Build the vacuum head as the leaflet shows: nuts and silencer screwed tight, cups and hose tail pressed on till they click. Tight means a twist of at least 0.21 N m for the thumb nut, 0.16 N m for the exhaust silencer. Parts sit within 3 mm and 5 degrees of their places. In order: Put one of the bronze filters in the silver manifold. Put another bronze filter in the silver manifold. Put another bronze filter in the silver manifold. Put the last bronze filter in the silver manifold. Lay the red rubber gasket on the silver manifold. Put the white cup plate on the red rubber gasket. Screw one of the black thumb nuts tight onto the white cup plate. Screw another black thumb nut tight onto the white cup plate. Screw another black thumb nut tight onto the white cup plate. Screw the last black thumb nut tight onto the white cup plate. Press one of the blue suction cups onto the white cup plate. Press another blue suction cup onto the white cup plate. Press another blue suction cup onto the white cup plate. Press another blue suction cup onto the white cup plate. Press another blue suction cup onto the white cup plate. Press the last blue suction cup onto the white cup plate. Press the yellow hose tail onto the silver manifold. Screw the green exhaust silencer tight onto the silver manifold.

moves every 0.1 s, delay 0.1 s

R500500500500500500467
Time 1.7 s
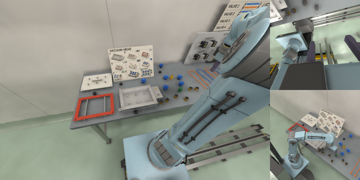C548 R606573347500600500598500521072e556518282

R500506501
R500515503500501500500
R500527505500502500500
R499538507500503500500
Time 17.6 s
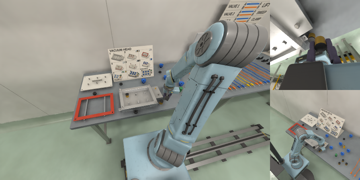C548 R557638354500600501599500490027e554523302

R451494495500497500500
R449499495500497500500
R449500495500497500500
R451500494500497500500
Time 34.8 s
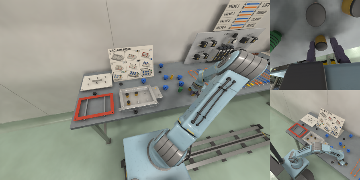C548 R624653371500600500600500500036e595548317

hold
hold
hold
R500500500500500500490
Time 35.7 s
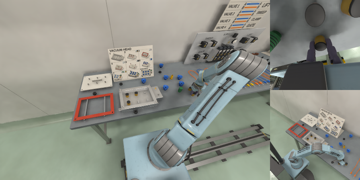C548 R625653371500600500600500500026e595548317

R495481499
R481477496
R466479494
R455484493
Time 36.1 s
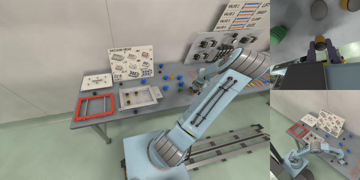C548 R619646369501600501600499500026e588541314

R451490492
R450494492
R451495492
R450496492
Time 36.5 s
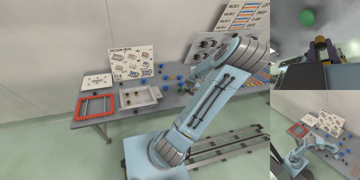C548 R600642366501600501600499499026e579534311

R450496491499499500500
R449496491e477489493
R449495492
R450495492
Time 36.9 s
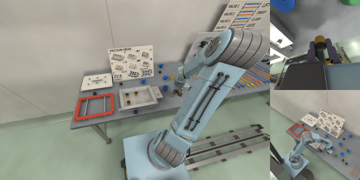C548 R575640362501600500600499500026e564528308

R450496491
R450496491500499501500
R449496491
R451496492
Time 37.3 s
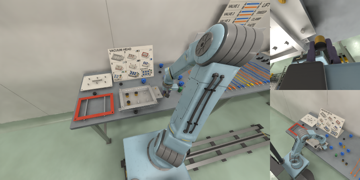C548 R553638358500600500600500501026e554524305

R450496492
R449495491
R450496491
R449497491
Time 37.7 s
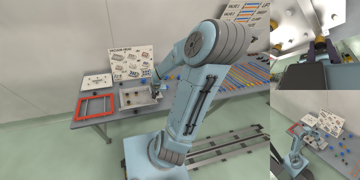C548 R531636354500600500600500501026e544523303

R451499492500499500500
R454504492
R460509493
R475513496
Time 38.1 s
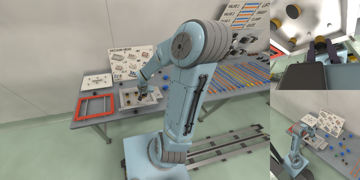C548 R510637351501600500600499502026e536524306

R489514498
R497510500
R500506500
hold
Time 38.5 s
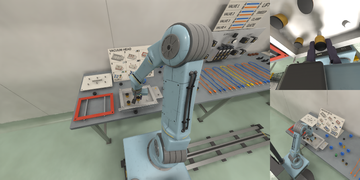C548 R505642350500600500600500502026e534526310

R500501500
hold
hold
hold
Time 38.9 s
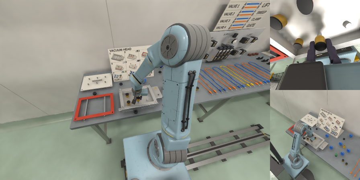C548 R505642350500600500600500502026e533526310

R501503500
R501507500
R500508500
R499506500
R500505500e502503506
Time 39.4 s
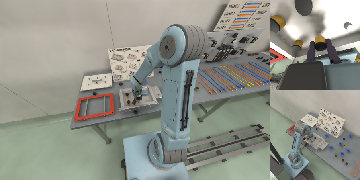C548 R505645350500600500600500502026e533527313

R500506500
R500507500
R500507500
R500507500
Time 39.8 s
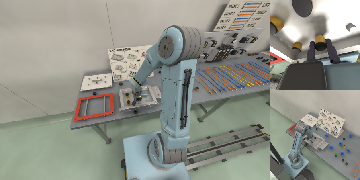C548 R505648350500600500600500502026e533529316

R500507500
R500505500
R500503500
hold
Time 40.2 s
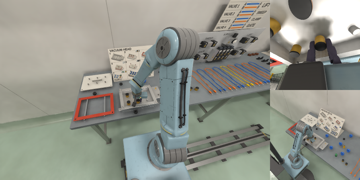C548 R505650350500600500600500502026e532530317

R500502500
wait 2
R500502500499500500515
R500502500500500500507
R500501500500500500500
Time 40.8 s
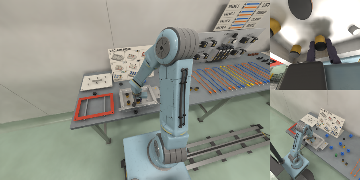C548 R505651350500600500600500502032e531530318

hold
hold
R498499500
R498494500
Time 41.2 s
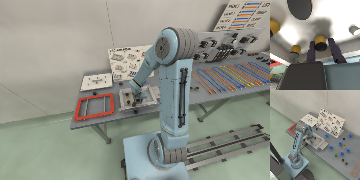C548 R505651350500600500600500502034e531530317

R499485500
R507477503500501500500
R521473507500504500500
R534477511500506500500
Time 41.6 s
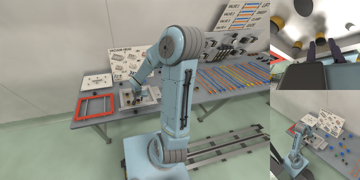C548 R507643351501600500600499500034e536526310

R543486513500507500500
R548495516500507500500
R549498516500507500500
R550499516500508500500
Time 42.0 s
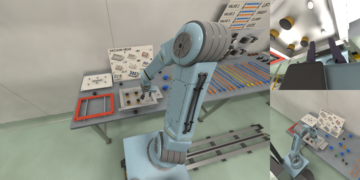C548 R526638357500600500599500490034e545524308

R549500516500508500500
R550500516500508500500
R550499516500507500500
R549499516500507500505
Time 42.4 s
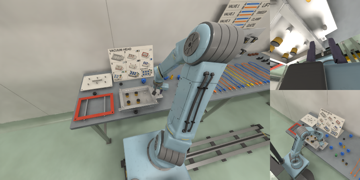C548 R548638364500600500598500478034e553526310

R549499516500508500500e523508507
R549499516500508500500e524508507
R549499515500507499500e523509508
R549500515500507499500
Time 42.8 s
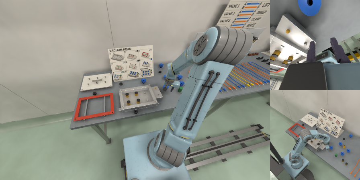C548 R569637371500600500594500467039e563530313

R548500516500508500500
R549499516500508500500
R549499516500508500500
R549500515501508500500
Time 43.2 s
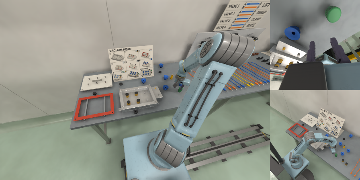C548 R588637377500600499591500458039e571534317

R549500516501507500500
R548501515500507500500
R548504515500508499500
R542509514500507499500
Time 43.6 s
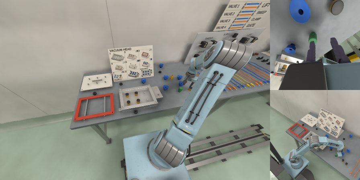C548 R613637384500600500584500446039e583544324

R532515511500505500500
R519517506500503500500
R508513502
R501508500
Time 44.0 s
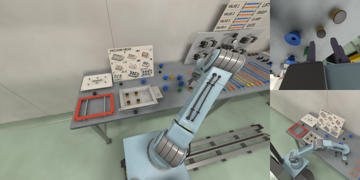C548 R625643388500600499581500441039e589552328

R500505500
R500503500
hold
hold
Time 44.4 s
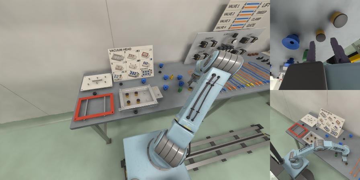C548 R625645388500600499581500441039e589552328

hold
R500511500
R500521500501501500500
R500520500
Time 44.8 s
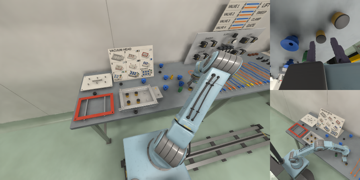C548 R625648388500600500581500441039e590553329

R500513499500500500500
R501508499
hold
R501500499
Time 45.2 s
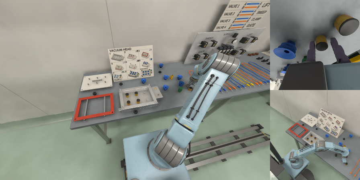C548 R625654388500600500580500441039e591556331

R501500500500500500481
hold
R500500499
R500500499
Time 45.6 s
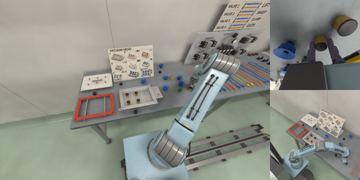C548 R625654388500600500580500441027e591556331

hold
hold
hold
R500500500500500500490
hold
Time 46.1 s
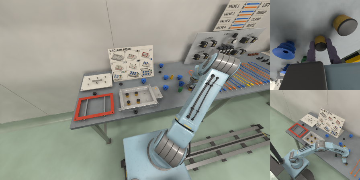C548 R625654388500600500580500441027e591556331

hold
hold
hold
R500490500
R498479500e497490492
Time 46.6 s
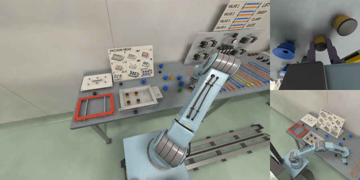C548 R625653388500600500580500441027e591555330

R489468499
R478465497500499500500
R465471496500498500500
R456481495
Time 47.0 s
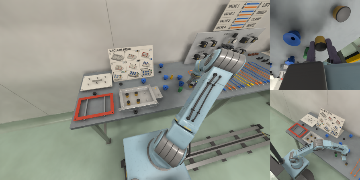C548 R619640387500600500581500441027e584546325

R452490494499499500500
R449495494500498500500
R450498494
R450499493500499500500
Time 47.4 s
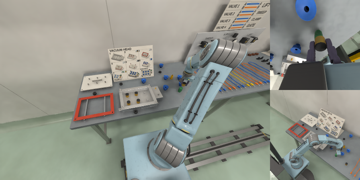C548 R600636385500600500582500443027e575539322

R449499493499499500500
R449498494499498501500
R450498494e481491494
R449499494500499500500e480492494
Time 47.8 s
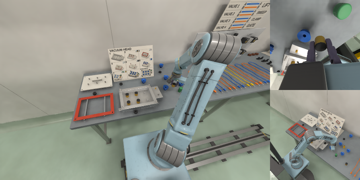C548 R575635382500600500583500445027e562533319

R449499493500499500500
R448498494500498500500
R449498494
R450499494500499500500
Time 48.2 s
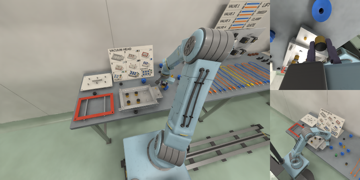C548 R552635379500600500584500446027e551530317

R449500493500498500500
R449501493
R453506494
R460512495500499501500
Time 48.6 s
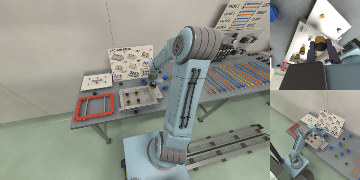C548 R533635376501600500585500448027e544529317

R475515497
R489514499
R497510500
R500506500
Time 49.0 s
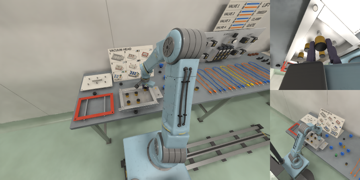C548 R520641375500600500586500448027e538532321

R500503500
R500501500
hold
hold
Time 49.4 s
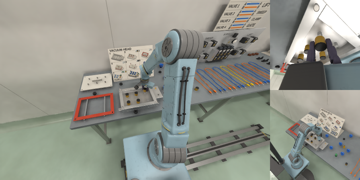C548 R520642375500600500586500449027e538532322

hold
R501504500
R501507499
R501508500
R500507500
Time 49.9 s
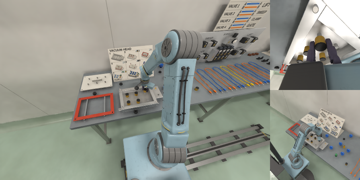C548 R521645375500600500586500449027e538533323

R500506500
R500506500
R500506500
R500507500
